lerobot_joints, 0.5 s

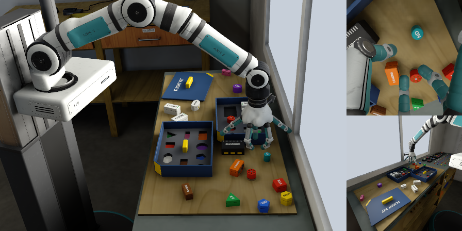R joints -14 60 68 1 51 84, 713 161 899, 1 2 -100, 33 -94 -1, 46, tips 0 -31 147, 113 -37 129, 19 25 147, -18 25 147, -112 -36 129. Torso joints 761. Base. Camera 950 -975 1708, -37 77 -52, 92 38 -8
{"j1.pos": -13.6, "j2.pos": 59.9, "j3.pos": 68.2, "j4.pos": 1.1, "j5.pos": 51.1, "j6.pos": 83.6, "grip.pos": 29, "thumb_x.pos": 0.0, "thumb_y.pos": -31.0, "thumb_z.pos": 146.9, "index_x.pos": 112.6, "index_y.pos": -36.5, "index_z.pos": 129.4, "middle_x.pos": 18.5, "middle_y.pos": 25.3, "middle_z.pos": 146.6, "ring_x.pos": -18.3, "ring_y.pos": 24.9, "ring_z.pos": 146.9, "little_x.pos": -112.3, "little_y.pos": -36.4, "little_z.pos": 129.3, "t1.pos": 760.8, "forward.pos": 0.0, "left.pos": 0.0, "turn_left.pos": 0.0}

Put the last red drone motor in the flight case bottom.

{"j1.pos": -13.6, "j2.pos": 59.8, "j3.pos": 68.3, "j4.pos": 1.0, "j5.pos": 51.0, "j6.pos": 83.7, "grip.pos": 29, "thumb_x.pos": 0.0, "thumb_y.pos": -30.8, "thumb_z.pos": 146.8, "index_x.pos": 113.0, "index_y.pos": -36.6, "index_z.pos": 129.3, "middle_x.pos": 18.7, "middle_y.pos": 25.3, "middle_z.pos": 146.5, "ring_x.pos": -18.6, "ring_y.pos": 25.1, "ring_z.pos": 147.0, "little_x.pos": -112.2, "little_y.pos": -36.8, "little_z.pos": 129.3, "t1.pos": 760.8, "forward.pos": 21.1, "left.pos": -61.6, "turn_left.pos": 0.1}
